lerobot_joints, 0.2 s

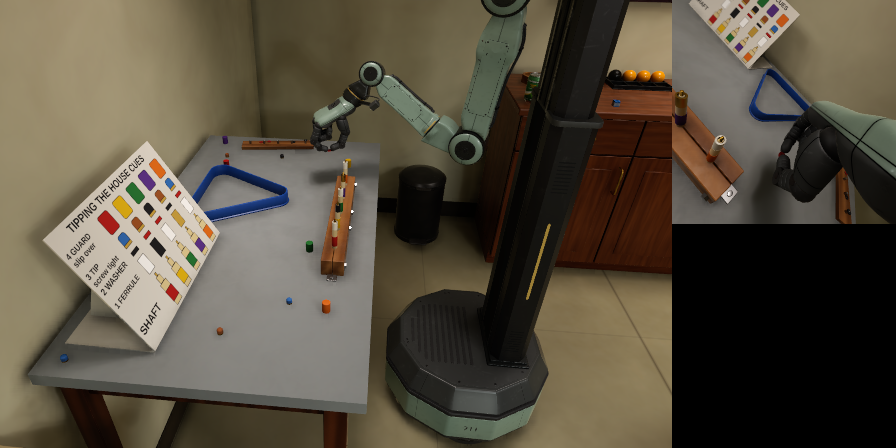R joints 18 -1 125 21 -90 -29, 519 -51 115, 4 0 -100, 96 29 4, 0, tips 22 42 129, 25 66 132, 8 54 78, -13 50 70. Torso joints 693. Base. Camera 346 1323 767, 9 -83 -55, -99 -11 1
{"j1.pos": 18.2, "j2.pos": -1.1, "j3.pos": 125.3, "j4.pos": 20.6, "j5.pos": -89.9, "j6.pos": -28.7, "grip.pos": 0, "thumb_x.pos": 22.2, "thumb_y.pos": 41.6, "thumb_z.pos": 129.0, "index_x.pos": 24.9, "index_y.pos": 66.4, "index_z.pos": 131.7, "middle_x.pos": 8.0, "middle_y.pos": 53.8, "middle_z.pos": 77.9, "ring_x.pos": -13.4, "ring_y.pos": 50.3, "ring_z.pos": 69.6, "t1.pos": 692.8, "forward.pos": 0.0, "left.pos": 0.0, "turn_left.pos": 0.0}

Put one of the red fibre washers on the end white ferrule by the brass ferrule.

{"j1.pos": 16.0, "j2.pos": -2.5, "j3.pos": 129.4, "j4.pos": 24.8, "j5.pos": -95.2, "j6.pos": -32.1, "grip.pos": 0, "thumb_x.pos": 22.8, "thumb_y.pos": 47.3, "thumb_z.pos": 126.5, "index_x.pos": 25.7, "index_y.pos": 61.2, "index_z.pos": 128.6, "middle_x.pos": 8.0, "middle_y.pos": 53.8, "middle_z.pos": 77.8, "ring_x.pos": -13.4, "ring_y.pos": 50.3, "ring_z.pos": 69.5, "t1.pos": 692.8, "forward.pos": 0.0, "left.pos": 0.0, "turn_left.pos": 0.0}
